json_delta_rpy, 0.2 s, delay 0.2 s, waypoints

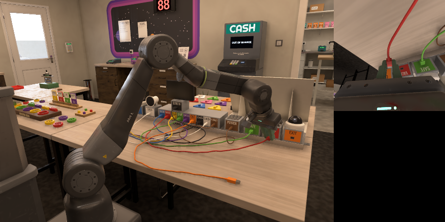R 605 -440 83, 46 -18 -87, 37 93 0, 14. Base. Camera -304 -561 453, 80 53 -29, 55 -84 -3

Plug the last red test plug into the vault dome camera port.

{"arm": {"position": {"x": 55.5, "y": 6.4, "z": -15.0}, "rotation": {"roll": 0.0, "pitch": -0.5, "yaw": 20.1}, "grip": 0.00}, "base": {"forward": -0.2, "left": -0.1, "turn_left": 0.0}}
